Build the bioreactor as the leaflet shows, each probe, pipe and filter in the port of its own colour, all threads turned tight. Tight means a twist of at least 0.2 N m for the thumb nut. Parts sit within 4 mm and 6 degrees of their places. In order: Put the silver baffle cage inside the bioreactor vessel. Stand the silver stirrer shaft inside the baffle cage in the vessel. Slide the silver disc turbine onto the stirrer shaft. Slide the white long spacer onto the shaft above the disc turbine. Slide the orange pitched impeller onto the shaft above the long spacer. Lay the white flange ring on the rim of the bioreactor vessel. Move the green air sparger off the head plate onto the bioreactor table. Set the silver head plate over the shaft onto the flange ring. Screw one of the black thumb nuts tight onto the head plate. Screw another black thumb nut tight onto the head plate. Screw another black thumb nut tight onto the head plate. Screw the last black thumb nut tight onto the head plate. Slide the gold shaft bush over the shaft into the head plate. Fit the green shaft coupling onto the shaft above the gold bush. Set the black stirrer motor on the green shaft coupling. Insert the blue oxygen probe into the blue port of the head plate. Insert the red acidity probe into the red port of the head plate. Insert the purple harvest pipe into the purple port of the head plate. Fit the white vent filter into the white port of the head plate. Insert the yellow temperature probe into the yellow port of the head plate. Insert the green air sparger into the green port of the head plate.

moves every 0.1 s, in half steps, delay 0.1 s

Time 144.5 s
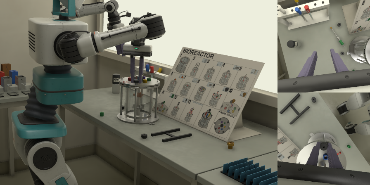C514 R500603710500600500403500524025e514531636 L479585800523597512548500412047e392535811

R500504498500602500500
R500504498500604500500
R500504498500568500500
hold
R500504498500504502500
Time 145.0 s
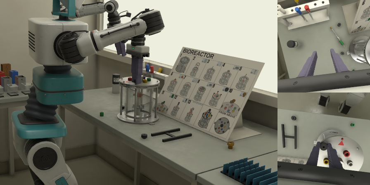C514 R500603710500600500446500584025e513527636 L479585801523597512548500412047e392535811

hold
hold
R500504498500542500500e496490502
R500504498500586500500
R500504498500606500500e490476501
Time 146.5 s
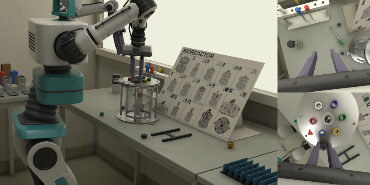C514 R500603710500600501596500472025e504511638 L479585800523597512548500412047e392535811

R500504500500616500500
R500504500500616500500
R500504500500616500500
R500504500500616500500e459464524
R500504500500616500500
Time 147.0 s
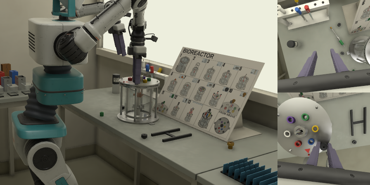C514 R500603710500600501518501402025e496502642 L479584800523597512548500412047e392535811

R500504500500616500500e474480517
R500504500500616500500e493496509
R500504500500616500500e502502504
R500504500500608500500
R500504500500568500500
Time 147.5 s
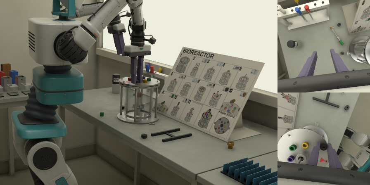C514 R500603710500600500421500439025e491498645 L479585800523597512548500412047e392535811

hold
R500504500500504500500
hold
R500504500500500500510
R500504500500498500508
hold
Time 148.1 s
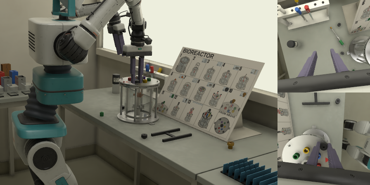C514 R500603710500600500410500457025e488496647 L479585800523597512548500412047e392535811

hold
hold
hold
R500498500500496500500
R500498500500478500500
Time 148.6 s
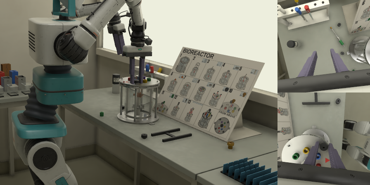C514 R500603710500600500410500456033e488496647 L479585800523597512548500412047e392535811

R500500500500454500500
R500500500500422500500
R500500500500398500500
R500500500500390500500
R500502500500388500500
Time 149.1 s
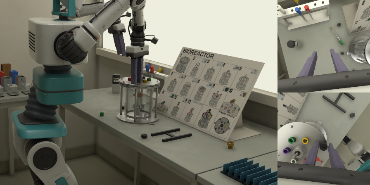C514 R500603710501600500457500410033e494501643 L479585800523597512548500412047e392535811

R500502500500388500500
R500500500500388500500
R500500500500388500500
R500500500500388500500
R500500500500388500500
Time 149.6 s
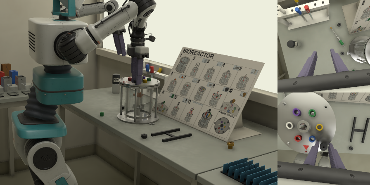C514 R500603710500600500559500419033e503510639 L479585800523597512548500412047e392535811

R500500500500388500500e517526492
R500500500500388500500
R498500500500388500500
R500500500500388500500
R500502500500388500500e512524497
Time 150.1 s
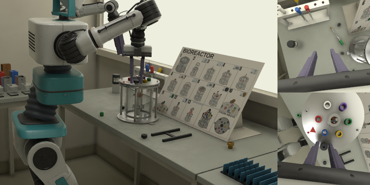C514 R500603710500600501599500514033e509519636 L479585800523597512548500412047e392535811

R500500500500388500500
R500500500500388500500
R500500500500388500500
R500500500498388500500e508520503
R500500500498388500500
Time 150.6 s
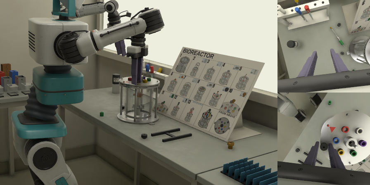C514 R500603709500600500535500594033e512526635 L479585800523597512548500412047e392535811

R498502500500388500500
R500502500500388500500e506518501
R500500500498394500500
R500498500500434500500
R500500500500478500500
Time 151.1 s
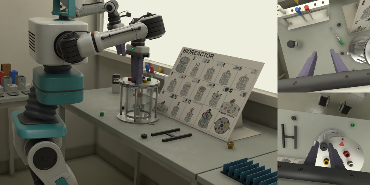C514 R500603710500600499440500580033e514531636 L479585800523597512548500412047e392535811

hold
hold
R500500500500500500467
hold
hold
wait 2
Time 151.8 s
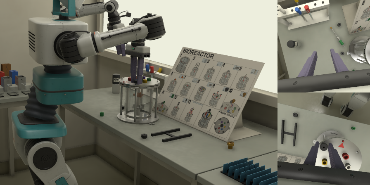C514 R500603710500600500436500577028e514532636 L479585800523597512548500412047e392535811

hold
R500500500500504500500
R500500500500524500500
R500500500500548500500
R500500500500576500500e494484499
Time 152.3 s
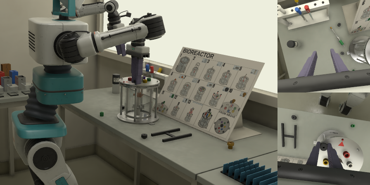C514 R500603710500600500447500585025e514531636 L479585800523597512548500412047e392535811

R500500500500600500500
R500500500500610500500
R500500498500612500500e492476499
R500500498500612500500
R500500498500612500500
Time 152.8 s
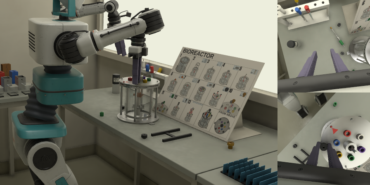C514 R500603710499600500540500592025e512526636 L479584801523597512548500412047e392535811

R500500498500612500500e488474501
R500500498500612500500
R500500498500612500500
R500500498500612500500
R500500498500612500500e483468504
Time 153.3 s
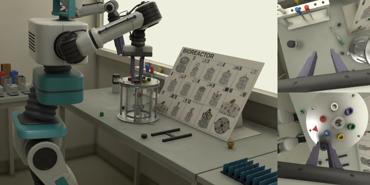C514 R500603710499600501600501509025e510520636 L479585801523597512548500412047e392535811

R500500498500612500500
R500500498500612500500
R500500498500612500500
R500500498500612500500e475464511
R500500498500612500500
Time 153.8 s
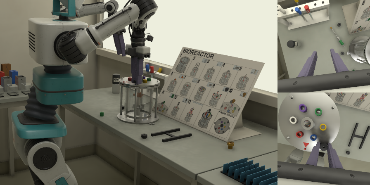C514 R500603710500600501556501417025e505512638 L479585801523597512548500412047e392535811

R500500498500612500500
R500500498500612500500
R498500498498612500500
R498500498498612500500
R498500498500612500500e457466522
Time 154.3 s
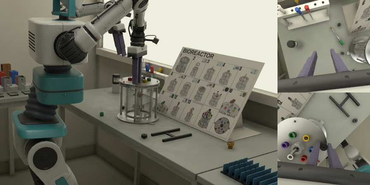C514 R500603710500600500453500412025e497503642 L479585801523597512548500412047e392535811

R500500498500604500500
R500498500498564500500
R500498500498522500500
hold
R500498500500500500500
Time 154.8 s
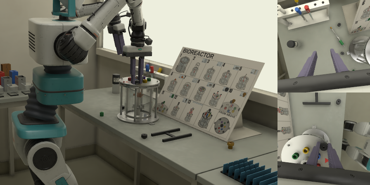C514 R500603710501600500411500455025e490497646 L479585801523597512548500412047e392535811

hold
R500498500500500500510
R500498500500500500508
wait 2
R500500500500496500500
R500502500500476500500
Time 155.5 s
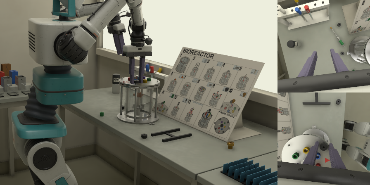C514 R500603710501600500411500454033e490497646 L479585800523597512548500412047e392535811

R500502500500450500500
R500500500500420500500
R500500500500398500500
R500502500500388500500
R500500500500384500500
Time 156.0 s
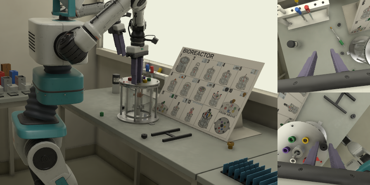C514 R500603710501600500460500408033e495502643 L479585800523597512548500412047e392535811

R500500500500384500500
R500500500500386500500
R500500500500386500500
R500500500500384500500e521528492
R500500500500384500500
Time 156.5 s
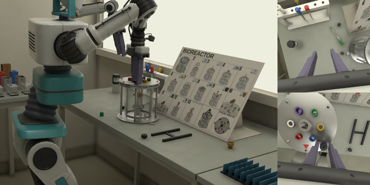C514 R500603710500600501564500423033e504512638 L479585800523597512548500412047e392535811

R498500500500386500500
R498502500500386500500
R500502500500384500500e515526496
R500500500500384500500
R500498500500384500500
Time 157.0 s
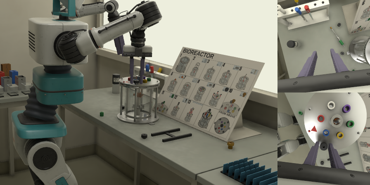C514 R500603710500600501597500523033e509520636 L479585800523597512548500412047e392535811

R500500500500384500500
R500502500500386500500e508522501
R500500500500386500500
R500500500500384500500
R500500500498384500500
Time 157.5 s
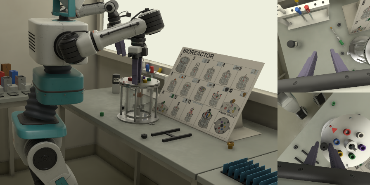C514 R500603710499600500524500597033e513527636 L479585801523597512548500412047e392535811

R500500500498384500500e506516505
R500500500500384500500
R500500500500392500500
R500502500500434500500
R500500502500478500500
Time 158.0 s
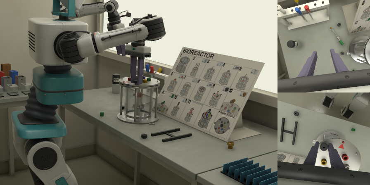C514 R500603709500600499428500570033e515533636 L479585800523597512548500412047e392535811

R500500500
hold
R500500500500500500467
hold
hold
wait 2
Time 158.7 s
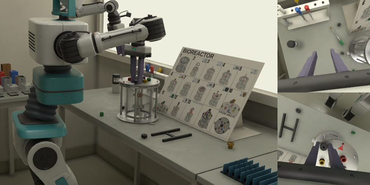C514 R500603710500600499426500567025e515533636 L479585800523597512548500412047e392535811

hold
R500500500500504500500
R500500500500524500500
R500500500500550500500e496486500
R500500500500580500500
R500500500500602500500
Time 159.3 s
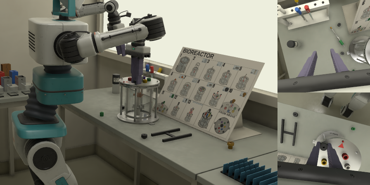C514 R500603710499600500440500580025e514532636 L479585800523597512548500412047e392535811

R500500500500612500500e492478499
R500500498500616500500
R500500498500616500500
R500500498500616500500
R500500498500616500500e490474501
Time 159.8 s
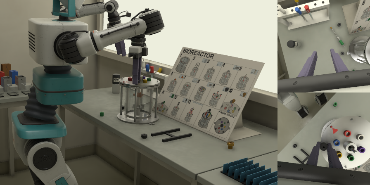C514 R500603710499600500539500592025e512527636 L479585801523597512548500412047e392535811

R500500498500616500500
R500500498500616500500
R500500498500614500500e485470504
R500500498500614500500
R500500498500616500500
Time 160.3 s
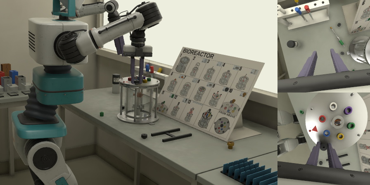C514 R500603710500600501600500506025e509519636 L479585801523597512548500412047e392535811

R500500498500616500500
R500500498500616500500e477466510
R500500498500616500500
R500500498500616500500
R500500498500616500500
